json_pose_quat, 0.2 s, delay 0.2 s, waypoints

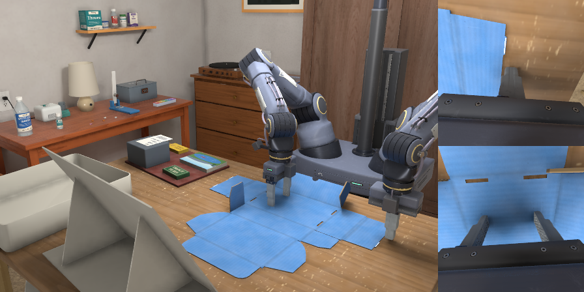R 515 -47 15, 0 0 -100, -100 0 0, 75. L 529 284 21, 0 0 -100, -1 100 0, 0. Base. Camera 1479 532 570, -72 -61 -33, -64 77 -1
{"right": {"position": [0.515, -0.047, 0.015], "rotation": [0.002, -0.706, 0.708, 0.001], "gripper": 0.075}, "left": {"position": [0.529, 0.284, 0.021], "rotation": [0.001, 0.003, -1.000, 0.002], "gripper": 0.000}, "base": [0.000, 0.000, 0.000]}

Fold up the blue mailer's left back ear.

{"right": {"position": [0.513, -0.047, 0.002], "rotation": [0.002, -0.709, 0.705, 0.000], "gripper": 0.076}, "left": {"position": [0.529, 0.283, 0.012], "rotation": [0.002, -0.002, -1.000, 0.001]}}
